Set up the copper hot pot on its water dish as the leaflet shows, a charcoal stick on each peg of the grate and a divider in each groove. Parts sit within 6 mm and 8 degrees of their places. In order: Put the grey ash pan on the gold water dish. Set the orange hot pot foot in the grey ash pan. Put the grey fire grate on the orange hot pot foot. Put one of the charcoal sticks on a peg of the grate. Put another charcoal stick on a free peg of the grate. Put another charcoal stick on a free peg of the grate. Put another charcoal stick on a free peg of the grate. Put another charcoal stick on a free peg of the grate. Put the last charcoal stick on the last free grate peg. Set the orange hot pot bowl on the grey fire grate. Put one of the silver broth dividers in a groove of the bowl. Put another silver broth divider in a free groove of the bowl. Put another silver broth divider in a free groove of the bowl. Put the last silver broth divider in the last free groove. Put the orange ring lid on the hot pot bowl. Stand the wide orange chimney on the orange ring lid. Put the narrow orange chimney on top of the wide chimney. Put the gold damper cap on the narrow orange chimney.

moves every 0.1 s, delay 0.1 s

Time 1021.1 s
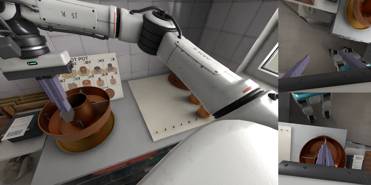C540 R440568307503599490405500470002e510516326 L403562232500600500577500564128e401494157 E460540

R500502500
hold
hold
R501507500499499499500
R502514501
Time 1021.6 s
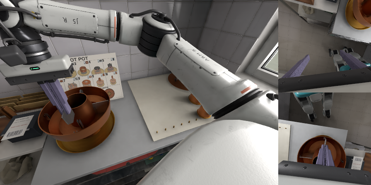C540 R440570307503599490405500468002e510517326 L402562232500600500577500564128e400494157 E460540

R501519501
R500520500
R500520500
R500520500
R500520500
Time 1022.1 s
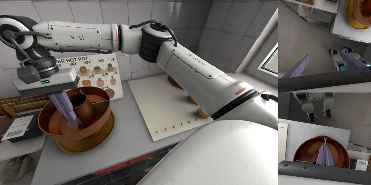C540 R440581307504599490405500468002e511522328 L403562232500600500577500564128e400494157 E460540

R500519500
R500519500
R500519500
R500515500
R500510500
